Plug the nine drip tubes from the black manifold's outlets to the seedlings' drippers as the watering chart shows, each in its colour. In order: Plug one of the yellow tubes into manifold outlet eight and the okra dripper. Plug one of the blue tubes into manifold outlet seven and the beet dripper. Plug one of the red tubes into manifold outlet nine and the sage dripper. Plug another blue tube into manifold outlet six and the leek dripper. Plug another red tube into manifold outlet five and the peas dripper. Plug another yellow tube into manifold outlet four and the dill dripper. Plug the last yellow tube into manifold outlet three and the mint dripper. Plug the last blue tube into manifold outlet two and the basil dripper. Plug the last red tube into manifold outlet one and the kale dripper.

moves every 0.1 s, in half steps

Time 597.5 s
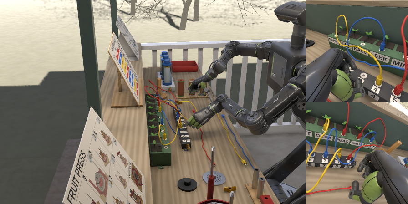C523 R562683709487598485409494541012t517528607i517566608m506543574r490540566l479539559e629627772 L544697642442577526559518579012t517472606i517434608m507456574r490460566l479461560e613662578

R527516505524486493500 L518480461481534471500
R528516503526488495500 L518480461479534473500
R528516503526488495500 L516482459479534473500e495452443
R528516503526486492500 L518484458479534473500e497450448
R527516505526486492500 L522484457476532473500e499454453
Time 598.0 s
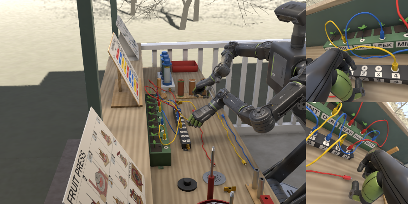C523 R570688711493599507404491526012t517528607i517566608m506543574r490540566l479539559e627628771 L549693631473594523585512552012t517472606i517434608m507456574r490460566l479461560e612650562

R528516506524486493500 L526486455475532474500e502456459
R530516505524486493500 L533490451474530476500
R528516503524486493500 L543494447469528477500
R528516503526488492500 L556504437465524481500
R530516505526488492500e482504487 L569510430459520487500
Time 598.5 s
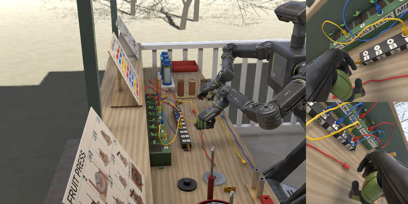C523 R578694714498595532401494510012t517528607i517566608m506543574r490540566l479539559e624630768 L563692614499600495597502523012t517472606i517434608m507456574r490460566l479461560e615640551

R530518505526488495500e482504487 L578516428456516489500
R531518506526488495500 L580518428456516492500
R532520505526490495500 L580518425456516492500e522488471
R532522505528492495500 L580520428456514492500e520492475
R534524503528492495500 L577524431458510494500e517502483
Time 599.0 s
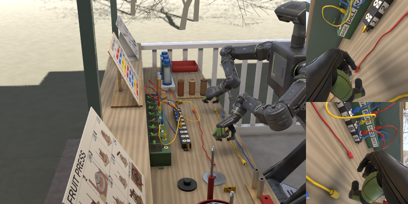C523 R587699716498584554400498499012t517528607i517566608m506543574r490540566l479539559e619633764 L585697592502590456600501508012t517472606i517434608m507456574r490460566l479461560e621637542

R535524505528494498500 L575528436458508494500
R538526505528496498500 L569530442459504495500
R538526499527498499500e468524456 L560532453462502498500e494516511
R536528488518496496500e432482427 L549530467470502498500e458478535
R521516499516498499500e410432407 L532518475477500500500e434448550
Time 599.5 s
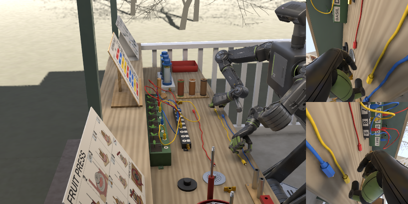C523 R596706716497570571400501494012t517528607i517566608m506543574r490540566l479539559e609637751 L601705578502570429600500503012t517472606i517434608m507456574r490460566l479461560e619639544

R505500514514502503500e437438430 L516506482486498500500e451460539
Re476472473 L504500493e483484517
hold
hold
hold
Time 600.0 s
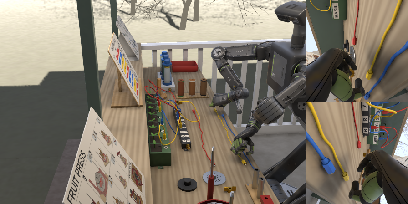C523 R596706718497567574400500495012t517528607i517566608m506543574r490540566l479539559e601629742 L602705576503567426600500504012t517472606i517434608m507456574r490460566l479461560e613633549

hold
L500500503
R501500501
R501500501
hold
hold
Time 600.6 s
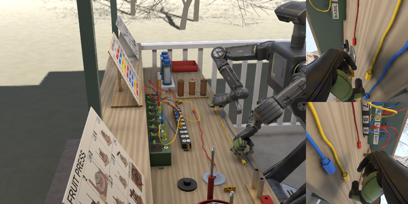C523 R596706718497567574400500495012t517528607i517566608m506543574r490540566l479539559e601629742 L602705577503567426600500504012t517472606i517434608m507456574r490460566l479461560e613634549

R500510506 L499520493500488500500
R500522511 L495538486500478500500
R500530514499498501500 L493536490500484500500
R500534514 L494522497
R501530510 L494512500
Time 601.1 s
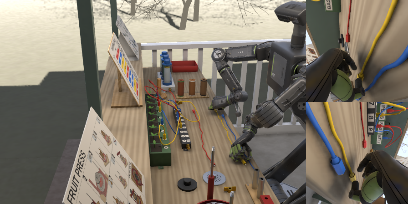C523 R596713721496567574400500495012t517528607i517566608m506543574r490540566l479539559e602632743 L601713575511567427599500515012t517472606i517434608m507456574r490460566l479461560e614638550

R501522504 L493508498
R503514500e508518506 L493510498
R501512499t501500500e511518511 L496514499
Rt502500500 L499510501
Rt502504501i500496501 Lt501496501i500504501
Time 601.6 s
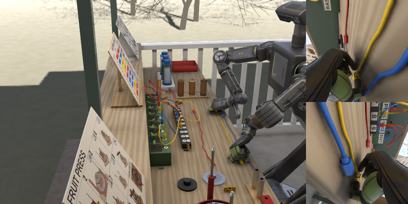C523 R596715722495567574400499495012t516528606i517567607m506543574r490540566l479539559e604636745 L599715574511567426599501515011t516472606i518435607m507456574r490460566l479461560e614639551

Rt502504501e506510506
hold
Rt502503500i501495500 Lt502497500i501505500
hold
Rt502498500i501495500 Lt502501500i501505500
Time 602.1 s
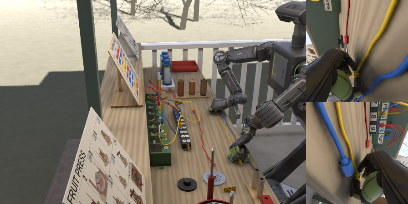C523 R595715721495567574400498495008t516531606i517565608m506543574r490540566l479539559e605636746 L599714574510567427599502515006t516468606i518437608m507456574r490460566l479461560e614639551

Rt502496500 Lt501503500
Li501505500
Ri500495501 Li501505500
Rt501502500i500497499 Lt501497499i501503498
Rt502511497i502489495m500500497r500500498l500500498 Lt502488495i502511494m500500498r500500498l500500498
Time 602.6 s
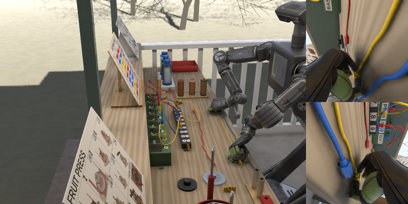C523 R595715721495567574400498495009t517529605i518563608m506543574r490540566l479539559e605636746 L598714574510567427599502515007t517470606i518439608m507456574r490460566l479461560e614639551

Rt503520491i504482489r500500497 Lt503480491i504518489m500500497r500500497
Rt503520490i504480488m500500497l501500497 Lt503480490i504519489l501500497
Ri504482490m500500497r500500497e507512504 Lt503482491i504519489m500500497r500500497
Rt503516492m500500497r500500497l501501498 Lm500500497r500500497l501499497
R506508500m500500497l501501498 Li504519489m500500497
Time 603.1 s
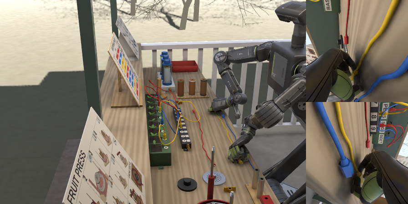C523 R595715721495567574400498495000t517537604i518561606m506543569r490540561l479540555e606637747 L599715574510567427599501515001t518463604i518440607m507456569r490460561l479460555e614639551

R506500500m500500497r500500497l500500498 L506498500m500500497r500500497l500500498
R507482499i504481490m500500497l500500498 L506482503t502484491m500500497r500500497l500500498
R506464497 L503464503e494478497
R503454494t501514491i503483490m500500497r500501497l500501498 L501454504t500488492i503516490m500500497r500499497l500499498
R503466497t500510494i503488493m500500497l500501498 L503464503t500492495i503512493m500500497l500499498
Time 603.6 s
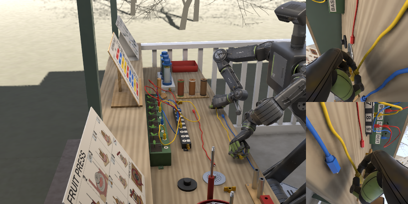C523 R596708721496567574400500495000t519536605i519559607m506544565r490540558l478541552e606634748 L599708575511567427599500515000t519464605i519441607m507456565r490459558l479459553e613635550

R501482499t499506496i501492495r500501497l500501498 L503482503t499495497i501509495r500499498
Rt499505497i499493496m500501498r500501498 Lm500499498r499499499l500499498
Rl500501499
Rr500502500
Li502508496r500498499
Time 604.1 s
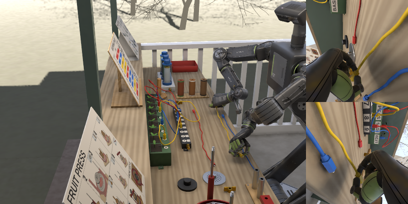C523 R596707721496567574400500495002t518535605i518559607m506545562r490542556l478542551e606633749 L599706576511567427599500515002t518465605i518441607m507455563r490458556l478458550e613634549

R497492500494500500500 L497492500506502500500
R486476500482500498500 L487476498518504502500
R476460501470502498500t501509496i502491496 L476460498531506503500t500491496i501510495
R469448500462504498500 L469448500540508503500
R465440498455504499500 L466440499544508505500e568438429
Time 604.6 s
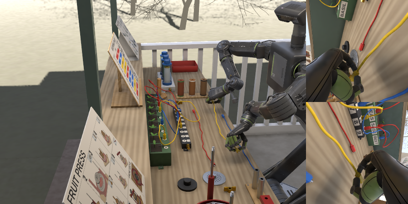C523 R589699720498583556400500497002t518535605i519559607m506545562r490543556l478542551e612623760 L593698576506583445600499510002t517465605i518441607m507455563r490457555l478458550e621625538

R465436498455502499500 L465438501545508506500t501489495i502512494l500500501e576444435
R463436497455504499500 L465436504545504506500t502487494i503514492e579454440
R460432497453506501500 L462430504547500505500t501489495i502512493e577466450
R456428498453506501500 L456428506548496506500t501490496i502511494
R453428498455508502500 L450428509545490506500t501489495i503512493
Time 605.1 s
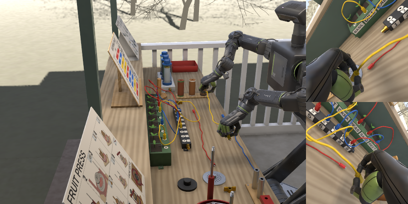C523 R579683718500598520400500501002t518535605i519559607m506545562r490543556l478542551e633612776 L582682579501598482600501509002t518465605i518442608m507455563r490457556l478458551e641613524

R443436496458512502500 L438434513542484506500t501490496
R427444496462516504500 L419444514538478508500t500491496i501510495
R407456496467520504500 L401460515531472506500t501491496e456484521
R394472494476522504500 L391474517524468505500e431484539
R387482490482526504500t501510496i501490495e437486464 L392482521518464507500t502490495i501511493
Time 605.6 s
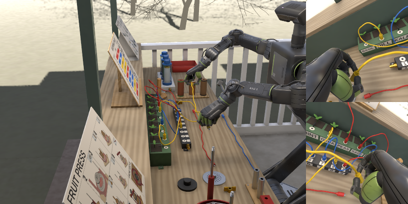C523 R553670715497599485402500520002t518535605i519559607m506545562r490543556l478542551e632609775 L555669585494599515594500534002t517465606i518442608m507455562r490457556l478458551e634609528

R390484484483530505500t501512495i502488494e430484454 L408488528517460509500t502488494i503513492
R401480479483530508500t501514493i502486492 L432484536515458510500t502485492i503515490
R418486473484530507500t501516491i502484490 L457488542514456512500t503483491i504516489
R431490469487530507500t502518489i500482488 L475490549513458513500t502482489i504518487
R438492462487532510500t503519488i501481487 L486494555511458511500t502486492i503515490
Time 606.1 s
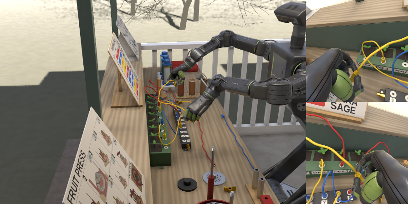C523 R528667707486595473412500547001t517536605i520559607m506545562r490543556l478542551e615607762 L539666596477595523573501568001t518465605i518442608m507455562r490457556l478458551e617610541

R446496452487532510500 L493500562511460511500t501486493
R453502443487530510500t503518489i502482488m500501500 L499508571511464511500t501488494i503513492e449510566
R462508429486528511500i503481488 L504518585511470514500t501486493i503514491e449516574
R473518412484524512500t502514492i502485491r499501499 L511530601510474516500t500490495i502511493l500500499
R485524404484518515500e457526430 L518544608511478517500t500492496i502510494
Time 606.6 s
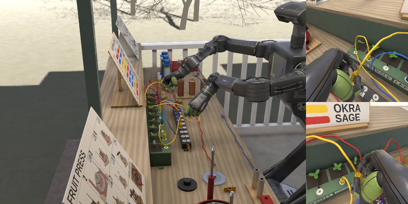C523 R516670687469589465426501568001t518536605i520559607m506545562r490543556l478542551e601611745 L539672620459588523550501587002t518465605i518442608m507455562r490457555l478458550e604615560

R490528401484514518500t503516491i503483489e464530432 L519550609514482523500t500491496i502511494e477528551
R492530411483512520500t502512494i501486492e473538440 L517550592515484527500t500491496i502510494l501500500e477558583
R490530429478508521500t501509496i500490494e482546456 L510548565514486529500e493582559
R484528449474504525500t501508496i502491495e493552473 L504548538515490533500i502511493l501500501e509592530
R475526466470502532500t500509495i502490494e502562487 L497548520516494540500t501490495e524598513
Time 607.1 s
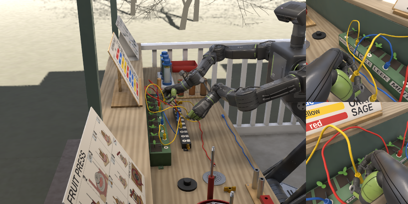C523 R511677667449572452432501573002t518535605i518559607m506545562r490544555l478542550e595622732 L540685639434570527539500592002t518465606i518442608m507455562r490457555l478458550e599633578

R475534477470502532500e511582492 L491556511516496540500e535610510
R479546484474500528500t501512494i503488493e519600490 L479560510515496533500t501488494i503513492e546614516
R486548491481500521500t501514493i503486492e523592486 L472554508510498521500t501486493i503514491e545594523
R493542498491500511500t502516491i503484490e520568486 L473542504503498511500t502484491i504516489e531560523
R499528501t502518489i500483488e513542490 L480524500t502482490i504518487e517530517
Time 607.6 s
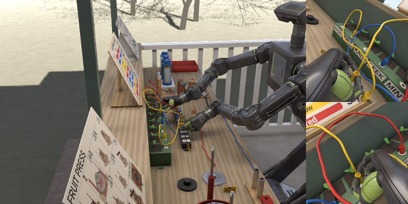C523 R506688664438553442432501573002t518536605i519559607m506545562r490544555l478542550e600643730 L534698641420552530536500593002t518465605i518442608m507455562r490457556l478458551e609658583

Rt502517490i503483489 L492508500t502480489i504520486
R503498500t501513493i503487492 Lt501482490i504518487
Rt500508496i501491495m500500499 Lt501486493i503515490m500499499l500500499
Lt500491496i502511493r500499499l500499499
Rm500499500 Lt500492497i502510494r500500499
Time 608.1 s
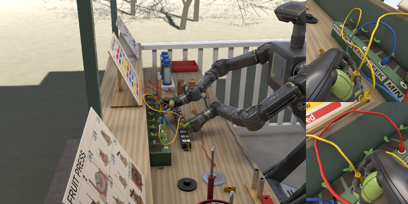C523 R506689664438552442432501573002t518535605i518559607m506545561r490544555l478542550e601646729 L533699641420551530536501593002t518465606i519442608m507454562r490456555l478458550e610660584

Rm500500501
Lm500501501l500501501
R503496500 L503496497
hold
hold
hold
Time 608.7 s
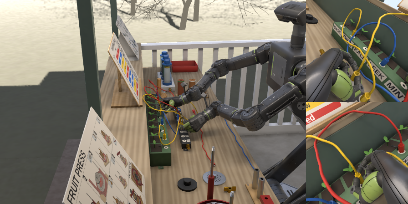C523 R506689664438552442432501573002t518535605i518559607m506545562r490544555l478542550e601646729 L533699641420552530536501593002t518465606i520442608m507455563r490457555l477458551e610660584

R500498494 L501502501
R499500490e502512487 L503508503e510514507
R500502492e504518487 L503510503e514520506
R501506496e506518492 L503510500e513516504
R501506499e506516492 L501508501501500496500e510512504
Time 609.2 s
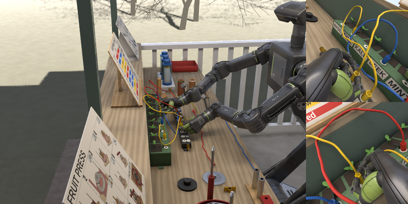C523 R506690663438552442432501573002t518535605i518559607m506545562r490544555l478542550e601648728 L533701642420552530536501593002t518465606i520442608m507455563r490457555l477458551e612663585

R501508499500500503500e506518492 L501510501502500493500e507510504
R503508497507500510500e510528487 Le503506503
R507512496512500516500e516536485 Lt501490495i501511493r500500501l501500500
R507506496508500511500t501510496i502490494e511524489 Lt501488494i501513492
R504504499t501512495i503488493 Lt502485492i502515490
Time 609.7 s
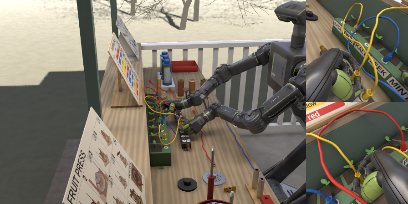C523 R506692663434550445432491573002t518535605i518559607m506545562r490544555l478542550e604655726 L533702642422554531536499593002t518465606i521442608m507455563r490457556l478458551e613664586

R501504499501500501500t501514493i503486491 Lt502484491i502516489
R501502499t501516492i502484490 Lt502482490i501518488
R501500501t501518490i500483489 Lt502480488i504520486
Rt502519489i502481487
hold
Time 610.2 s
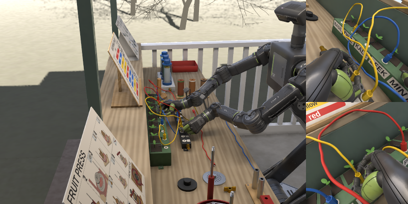C523 R506692662433550445432490573001t518536605i519559607m506545562r490544555l478542550e604655725 L533702642421554531536499593001t518465605i519442608m507455563r490457556l478458551e613664586

L504502501
hold
hold
R504504501506500497500 L504504501496500496500
R504506501511500495500 L504506501490500493500e504508510
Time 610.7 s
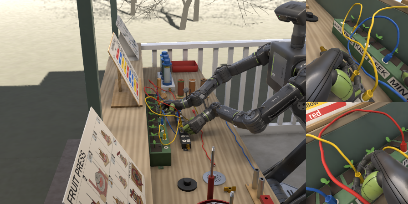C523 R506693662434553446432489572001t518536605i519559607m506545562r490544555l478542550e604655725 L533703642422556529536501593001t518465605i519442608m507455563r490457556l478458551e613664586

R504506501513502490500 L504506501489500491500
R504504501511502489500 L506504500490500490500e505508511
R504504501510500487500 L506506500490500490500
R506506503509500489500 L506506500492500491500
R507510502509500494500 L507510502493500496500
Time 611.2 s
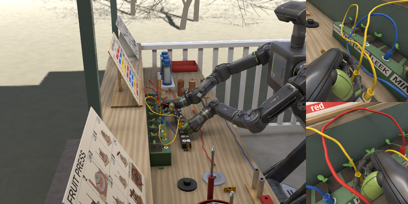C523 R506693663439563452431488572001t519536605i519559607m506545562r490544555l478542550e602652724 L533703642426563524536506593001t519465605i519442608m507455563r490457556l478458551e614665588

R507516502507500502500 L508516500492500500500
R507520502506500503500 L507520499
R506524503 L507524499
R504528504 L507526499
R506530503 L506528500499500499500
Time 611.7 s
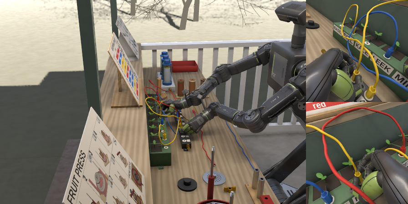C523 R506695663437563454431484571001t520536605i519559607m506545562r490544555l478542550e602653723 L533705641425563522536510593001t521464605i519442607m507455563r490457556l478458551e614666590

R506526503
hold
hold
R504510501 L504510499
R503500500t499514493i502484490 L503500500t500485492i503516491
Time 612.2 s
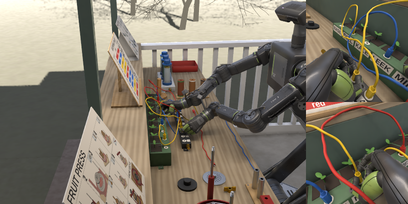C523 R506695663438563454431484571001t520536605i519559607m506545562r490544555l478542550e602653723 L533705641426563522536510593001t521464605i519442607m507455563r490457556l478458551e614666590

R503496500t500505498i501494497 L503498500t500495497i501506497
Rt500499500i500501500 Lt500501500i500499500
Rt500497500i499503500 Lt501503500i501497499
Rt500495500i499505500 Lt501505501i500495500
Rt499493502i499506500m500499505r500498504l501498504 Lt498508503i499493500m500501505r500502503l500501504
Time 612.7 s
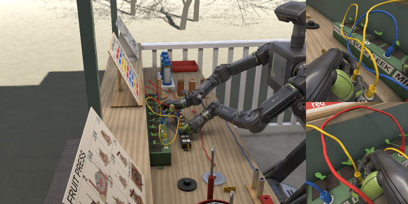C523 R506695663438563454431485571007t520532605i519563608m506545563r490543556l478542550e602653723 L533705642426564522536510593007t521469606i519438607m507455563r490457556l478458551e614666590

Rt498494501i499505500m500498507l501497504 Lt497506501m500501506r500501503l500501503
Rt498497501i499502500m500499508r500498507l500499504 Lt497502500i499497500m500500506r500502507l501502506
Rm500499507r500499503l500499502 Lm499500506r500501503l501501503
Rt499500500l500500502 Lt499499500m499500506
R503494503m500500503r500500502 L503496497r500500502l500500502
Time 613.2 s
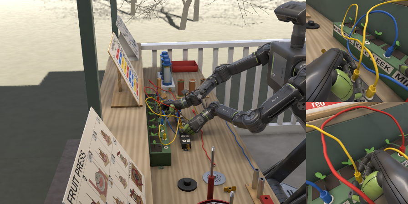C523 R507695663438563454431485571012t518528606i518566608m506543573r490541562l478539556e602653723 L533705642426564522536510593012t518472606i518433608m506456573r490459561l479460556e614666590

R511484509l501500502e498490516 L510492496i500501500r500500503
R522472517e501484533 L520486492
R534454523503498497500r500500502l501500502 L527482488r500500502l500500502
R541436530504494493500r500500502l500500502 L531478484499502499500r500500502
R548424535504490487500 L532472472496510493500e499488448
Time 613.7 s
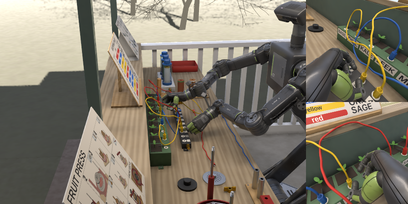C523 R514684669441566454429486569012t518528606i518566608m506544574r490541565l478539558e604648734 L539701639427565523538510592012t518472607i518434608m506456574r490459565l478461559e615666584

R553424543507488482500r500499501 L530466462495516489500r500501501e498478432
R557446562509488480500l501500501 L526462455495518486500l501500500e503472425
R558472580509490483500 L522462454495520486500e505470425
R557494590509492486500 L522464454493522484500e510468427
R555502594507494487500 L523464455493522484500e512464429
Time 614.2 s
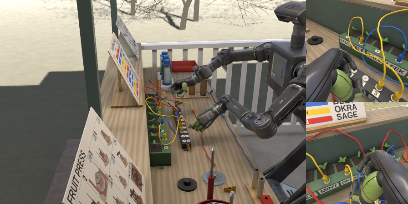C523 R530675690456578455422492562012t518528606i518566608m506544574r490540566l479539559e613636756 L547692627442576531555508583012t518472607i518434608m506456574r490460566l479461559e616659564

R554504596507494487500 L523464455493522484500e512460432
R554504596507494487500 L522464454493522484500e515458435
R554502593509494489500 L522464454493522484500e519458437
R554504593509494489500 L522464454493522484500e524456438
R555506594509494486500 L523464455493522484500e524454444
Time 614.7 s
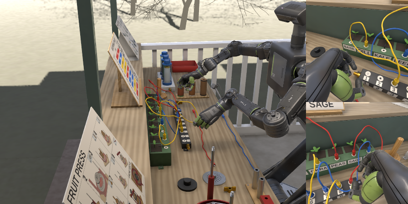C523 R543676714466584458418496557012t518528606i518566608m506544574r490540566l479539560e633627774 L553684616459584536571504571012t518472607i518434608m506456574r490460566l479461559e621647547

R551504590507496487500 L522466457493522484500
R543502573507496490500 L518472464496518487500
R530502551504496493500 L513480473497512491500
R517500526 L507490485
R506498509501500499500 L503494494499502499500
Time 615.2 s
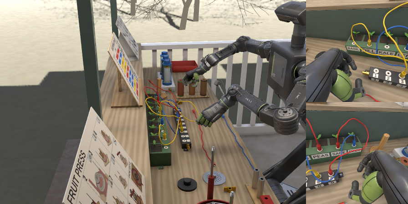C523 R554678731475589461416500554012t518528606i518566608m506544574r490540566l479539560e647621781 L557678608473589537580499560012t518472607i518434608m506456574r490460566l479461559e627639537

hold
hold
hold
hold
hold
R501498496 L501500499
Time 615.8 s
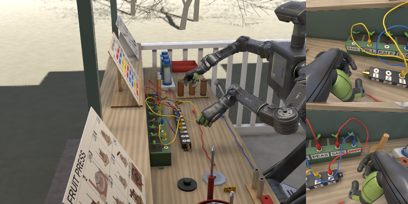C523 R553678731475589462416500555012t518528606i518566608m506544574r490540566l479539560e647621781 L557677608473589537580499560012t518472607i518434608m506456574r490460566l479461559e626639537

hold
hold
hold
B500503500
B500512500
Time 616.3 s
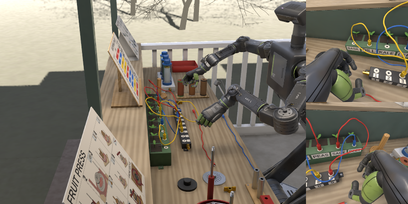C523 R553678731475589462416500555012t518528606i518566608m506544574r490540566l479539560e647622781 L557678607473589536580500560012t518472607i518434608m506456574r490460566l479461559e627639537

B500525500
B500537500
B500548500
B500555500
B500559500
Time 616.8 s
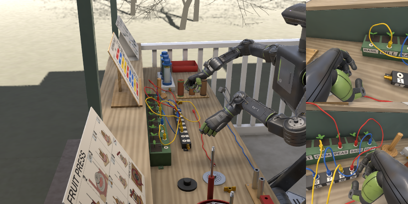C523 R554677705475589462416500554012t518528606i518566608m506544574r490540566l479539560e648622759 L558678582473589537580499560012t518472607i518434608m506456574r490460566l479461559e628639515

B500560500
R503500506 B500558500
L503498503 B500552500
B500545500
B500535500
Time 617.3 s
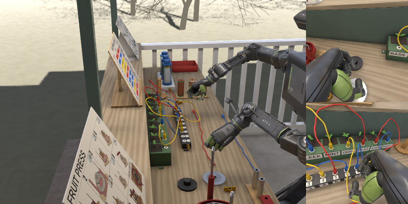C523 R556677677475589462416500555012t518528606i518566608m506544574r490540566l479539560e650622729 L560678553473589537580499560012t518472607i518434608m506456574r490460566l479461559e629639486

B500523500
B500509500
hold
hold
hold
